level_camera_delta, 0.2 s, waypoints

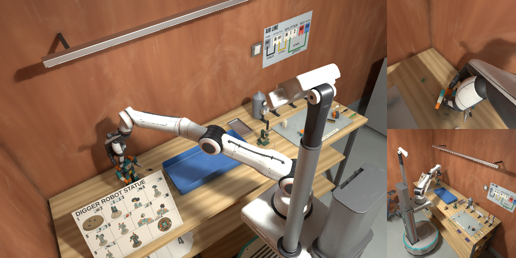R -514 1033 971, -1 93 -37, -81 21 55, 10, tips 22 45 176, 22 90 178, 9 62 95, -14 59 85, -30 57 77. Base. Camera 1251, -8 65 75, 99 12 0

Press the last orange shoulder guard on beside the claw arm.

R500503500500500500490t500503499i500496499m500500500r500500500l501500500
